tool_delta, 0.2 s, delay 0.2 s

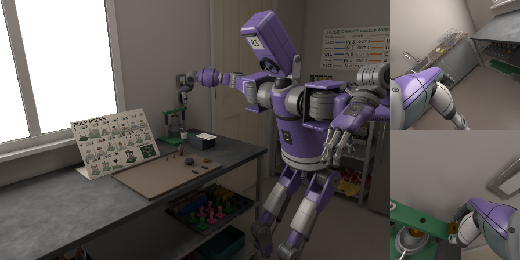R -92 385 1868, 0 100 0, -54 0 84, 22, tips 13 27 124, 24 65 125, 5 63 124, -10 41 57. L 370 289 686, 0 100 0, 84 0 55, 96, tips 15 12 123, 21 -106 124, 4 -106 125, -13 -107 122. Base. Camera 611, -1 29 96, 100 3 0

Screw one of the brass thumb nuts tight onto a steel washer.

R501502499500501600487t501502500i500498499m500499500r500500500 L500500500 B500500500
